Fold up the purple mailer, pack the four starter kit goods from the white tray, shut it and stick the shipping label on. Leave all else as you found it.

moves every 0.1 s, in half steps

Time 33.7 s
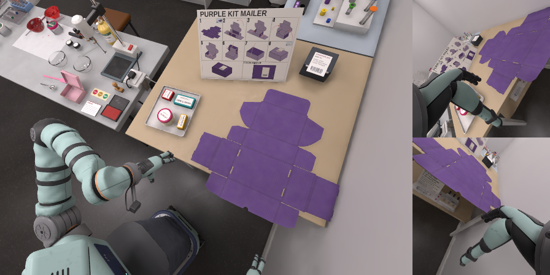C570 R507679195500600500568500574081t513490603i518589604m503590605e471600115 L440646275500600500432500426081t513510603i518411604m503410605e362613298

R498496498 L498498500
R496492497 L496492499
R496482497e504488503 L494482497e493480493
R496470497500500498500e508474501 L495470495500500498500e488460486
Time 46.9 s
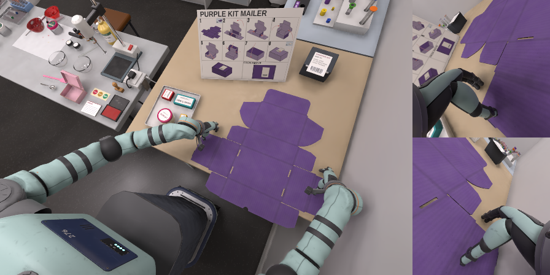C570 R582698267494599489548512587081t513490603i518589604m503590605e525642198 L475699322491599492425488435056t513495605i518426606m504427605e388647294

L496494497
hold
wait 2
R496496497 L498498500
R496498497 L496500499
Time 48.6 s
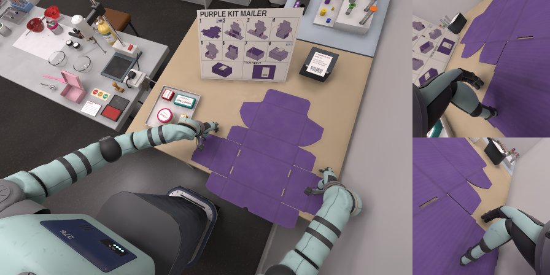C570 R582699266495599490549511587081t513490603i518589604m504589605e524642198 L475699322491599493425489435056t513495605i518427605m504427605e388647294

R487502483497500504500 L490500486m500499501
R475500469 L480500476498500502500i500500501
R456498462497504504500m500496501 L464500475498504502500
R437498456497506504500m500495501 L447500476498506502500
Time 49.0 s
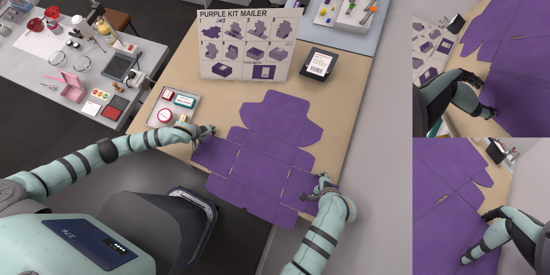C570 R576698260494599490550512586081t513490603i518590604m503592605e523645189 L470699318491599493423488437057t513495605i518426605m504425605e383650293

R429498457498506502500m500495501 L441500479498506502500
R434498460498506502500 L444500482498506502500i499501500
R455498465m501497501 L461500481m500502501
R476496475 L479498480m500502500
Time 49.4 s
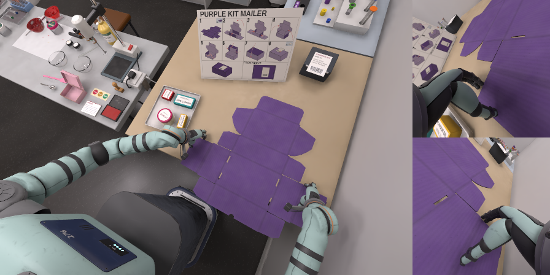C570 R564698252493599489553512584081t513490603i518589604m503589606e518647175 L460699313490599492421488439057t513495605i518426605m504426606e372655293

R494482491 L493480493
R496462509 L498458510498504498500
R465444536502492498500m500501499 L490434531495522481500
R428436558507486495500m500502499 L475418546492540464500m500499500
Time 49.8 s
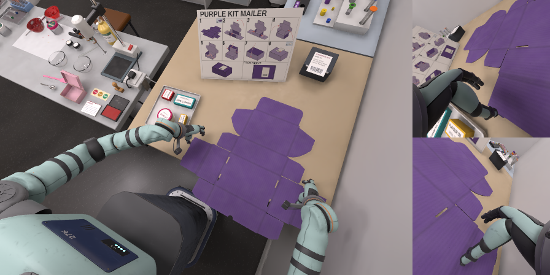C570 R559690257494599490550511586081t513490603i518589604m504588606e520646174 L459688317499600491414494449056t513495605i517427605m504427605e369653296

R405440564509484494500e493512517 L466420551496544455500
R391454562509484496500e486520524 L465430548501542449500
R388468557509486497500e484524530 L470444541507534448500
R386480555508486499500e482528533 L476458532513526450500
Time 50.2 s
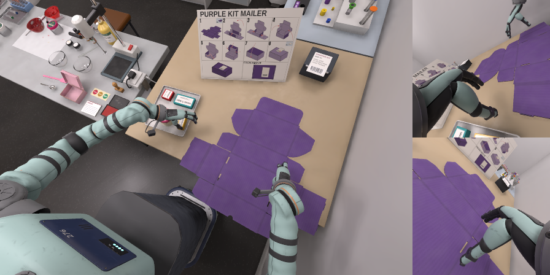C570 R535681271499600497540503592081t513489603i518589604m504589605e517649178 L453674327532594489407529476056t513495605i517427605m504426605e352648301

R383490550506486499500e475532538 L482474523517520450500
R384498546504486499500e468532541 L487486516521514451500
R402506537504488501500e467530535 L490496508520506459500
R422510528504492501500 L493502503516500468500
